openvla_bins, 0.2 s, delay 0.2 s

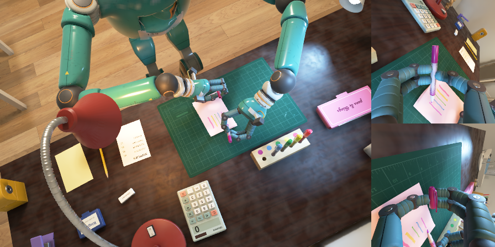R 130 -108 930, 80 5 60, 56 -42 -71, 6, tips 0 -13 128, 12 10 130, -12 10 130. L 138 35 847, -62 67 42, -79 -54 -29, 4, tips 0 12 129, 12 -9 130, -12 -9 130. Base. Camera 1619, -11 -35 -93

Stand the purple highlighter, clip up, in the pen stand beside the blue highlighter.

120 128 120 128 128 128 0 128 128 128 128 128 128 128 128 128 124 120 132 163 121 116 0 128 128 128 128 128 128 128 128 128 128 128 128
